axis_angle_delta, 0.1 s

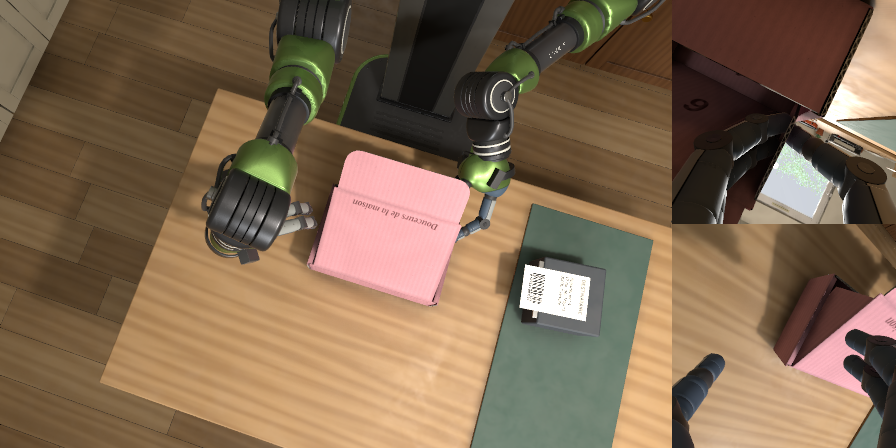R 591 -168 176, -26 21 -94, -55 77 33, 100, tips 0 -59 145, 12 58 147, -12 58 146. L 492 112 104, 89 -16 -41, 0 93 -37, 0, tips 0 9 144, 12 -2 144, -12 -10 145. Base. Camera 693 -31 933, -18 -6 -98, -31 95 0

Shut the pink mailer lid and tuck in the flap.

right position: 0.8 2.8 -0.5; rotation: 0.31 0.18 0.93 16.1; gripper: 10.1; thumb: 0.0 0.0 0.0; index: 0.0 0.0 0.0; middle: 0.0 0.0 0.0
left position: 0.1 0.0 -0.1; rotation: -0.53 0.84 -0.06 0.3; thumb: 0.0 -1.5 -0.7; index: 0.0 2.1 -1.5; middle: 0.0 1.4 -0.6
base: 0.0 0.0 0.0
